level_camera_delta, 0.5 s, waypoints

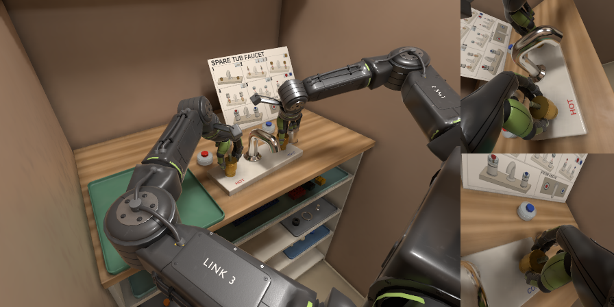R 173 438 722, 1 100 0, 23 0 97, 36, tips 16 22 124, 24 72 125, 6 73 125, -10 40 63, -21 39 57. L -9 434 581, 0 100 -1, -60 -1 -80, 36, tips 13 -22 124, 23 -73 125, 6 -72 124, -10 -40 63, -21 -39 57. Base. Camera 505, -1 57 82, 100 1 0

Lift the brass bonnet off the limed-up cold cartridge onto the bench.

R500499499499405501485t500521495i499489498m500488497r500500495l500501496 L502501499500403500484t506479495i499513498m500510498r500500496l500500496 B500500500
